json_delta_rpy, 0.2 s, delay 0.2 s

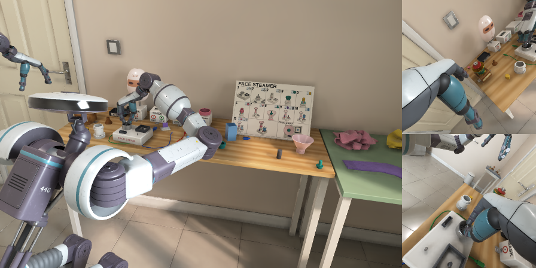R 653 167 89, -4 6 -100, -35 94 7, 0, tips 22 45 153, 24 74 154, 9 56 78. L 447 556 275, 0 0 -100, -100 0 0, 119, tips 21 14 152, 30 -130 154, 6 -130 154. Base. Camera -417 -834 722, 79 41 -44, 47 -88 3

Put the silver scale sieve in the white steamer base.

{"right": {"thumb": {"thumb_x": -1.5, "thumb_y": -5.9, "thumb_z": 1.2}, "index": {"index_x": -1.2, "index_y": 6.3, "index_z": 1.5}}}
